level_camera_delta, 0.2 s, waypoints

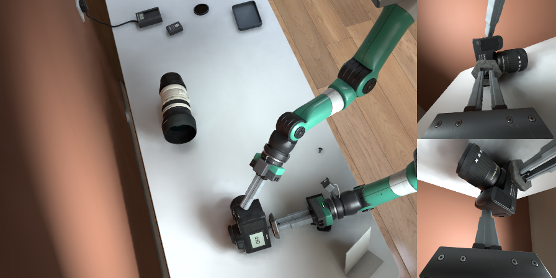R -118 1414 790, -57 59 -57, 71 0 -70, 0. L -32 1503 768, -97 0 -26, -25 27 93, 12. Base. Camera 1562, -13 81 58, 99 15 0

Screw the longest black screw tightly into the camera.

R502505500501500499500 L500499500379500466488 B500500500
